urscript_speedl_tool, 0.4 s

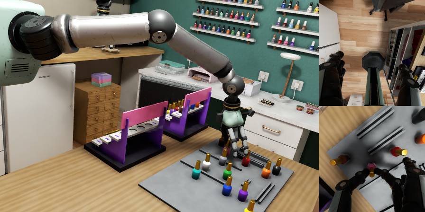R 336 469 970, 16 98 6, 34 0 -94, 9, tips 0 -14 145, 23 79 145, 0 12 147, -23 80 144. L -269 239 1469, 0 100 0, 79 0 -61, 126, tips 0 76 145, 23 -74 147, 0 -74 147, -23 -74 147. Base. Camera 1397, 5 34 94, 99 -14 0

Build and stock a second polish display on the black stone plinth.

speedl(in_tool([-0.027, -0.030, -0.179, -0.01, 0.00, 0.16]), a=5) # right
rq_move(255) # right
set_thumb([0.000, 0.000, 0.000]) # right
set_index([0.000, 0.000, 0.000]) # right
set_middle([0.000, 0.000, 0.000]) # right
set_ring([0.000, 0.000, 0.000]) # right
speedl(in_tool([0.000, 0.000, 0.000, 0.00, 0.00, 0.00]), a=5) # left
rq_move(0) # left
set_thumb([0.000, 0.000, 0.000]) # left
set_index([0.000, 0.000, 0.000]) # left
set_middle([0.000, 0.000, 0.000]) # left
set_ring([0.000, 0.000, 0.000]) # left
set_base([0.000, 0.000, 0.000])
